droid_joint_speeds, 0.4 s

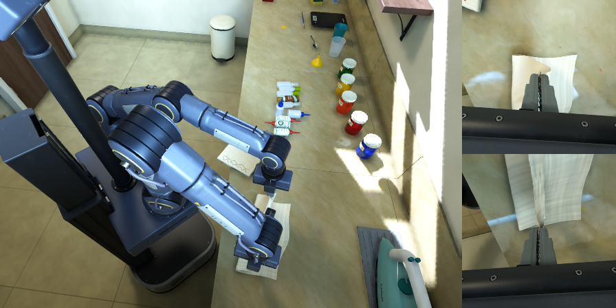R joints 47 -6 -21 119 -13 48 -96, 148 -499 930, 0 1 -100, 57 -82 -1, 2. L joints -67 82 -7 33 -2 78 99, 333 -373 926, 5 -8 -100, 55 -83 9, 2. Torso joints 487. Camera -21 -589 1706, 36 44 -82, 79 -62 2

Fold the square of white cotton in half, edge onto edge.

[0.03, 0.55, -0.05, -0.27, 0.27, -0.27, -0.17, 1.00, 0.03, 0.19, -0.04, -0.02, -0.03, -0.52, 0.04, 1.00, 0.000]
